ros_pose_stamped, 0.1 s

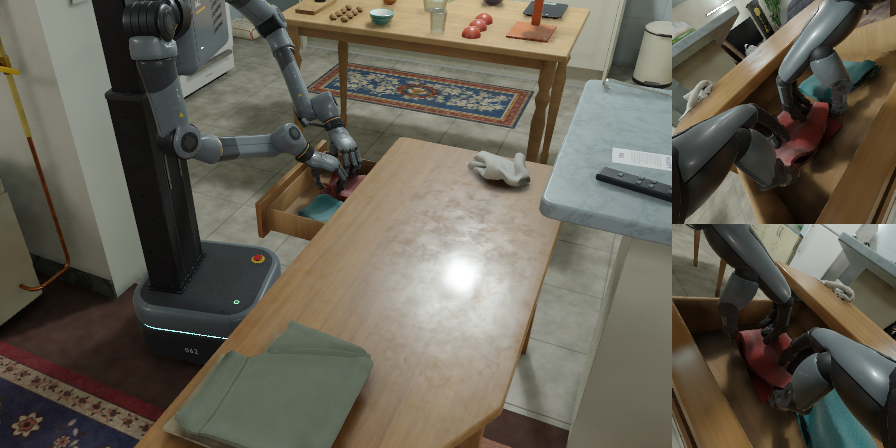R 433 56 637, 7 10 -99, 97 23 9, 39, tips 17 19 124, 26 75 124, 6 75 125, -15 75 121. L 455 142 639, 3 -13 -99, -77 63 -11, 39, tips 17 -19 124, 26 -75 125, 6 -75 124, -15 -75 121. Base. Camera 819 -1596 1657, -18 80 -57, 98 21 -1
right_pose: {position: {x: 0.4335, y: 0.0557, z: 0.6372}, orientation: {x: -0.619, y: -0.783, z: -0.061, w: 0.005}}
right_gripper: {position: 0.0393}
right_thumb: {thumb_x: 0.0167, thumb_y: 0.0190, thumb_z: 0.1236}
right_index: {index_x: 0.0261, index_y: 0.0748, index_z: 0.1244}
right_middle: {middle_x: 0.0056, middle_y: 0.0748, middle_z: 0.1245}
right_ring: {ring_x: -0.0151, ring_y: 0.0746, ring_z: 0.1212}
left_pose: {position: {x: 0.4547, y: 0.1416, z: 0.6389}, orientation: {x: 0.423, y: -0.903, z: 0.067, w: 0.015}}
left_gripper: {position: 0.0387}
left_thumb: {thumb_x: 0.0171, thumb_y: -0.0194, thumb_z: 0.1237}
left_index: {index_x: 0.0261, index_y: -0.0746, index_z: 0.1246}
left_middle: {middle_x: 0.0056, middle_y: -0.0747, middle_z: 0.1244}
left_ring: {ring_x: -0.0151, ring_y: -0.0749, ring_z: 0.1210}
base: {forward: 0.0000, left: 0.0000, turn_left: 0.000}

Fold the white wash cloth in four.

right_pose: {position: {x: 0.4342, y: 0.0539, z: 0.6457}, orientation: {x: -0.619, y: -0.783, z: -0.061, w: 0.004}}
right_gripper: {position: 0.0400}
right_thumb: {thumb_x: 0.0167, thumb_y: 0.0181, thumb_z: 0.1236}
right_index: {index_x: 0.0258, index_y: 0.0753, index_z: 0.1244}
right_middle: {middle_x: 0.0056, middle_y: 0.0753, middle_z: 0.1245}
right_ring: {ring_x: -0.0147, ring_y: 0.0750, ring_z: 0.1212}
left_pose: {position: {x: 0.4558, y: 0.1428, z: 0.6477}, orientation: {x: 0.423, y: -0.904, z: 0.064, w: 0.017}}
left_gripper: {position: 0.0402}
left_thumb: {thumb_x: 0.0171, thumb_y: -0.0185, thumb_z: 0.1237}
left_index: {index_x: 0.0256, index_y: -0.0752, index_z: 0.1246}
left_middle: {middle_x: 0.0056, middle_y: -0.0753, middle_z: 0.1244}
left_ring: {ring_x: -0.0147, ring_y: -0.0755, ring_z: 0.1209}
base: {forward: 0.0000, left: 0.0000, turn_left: -0.001}
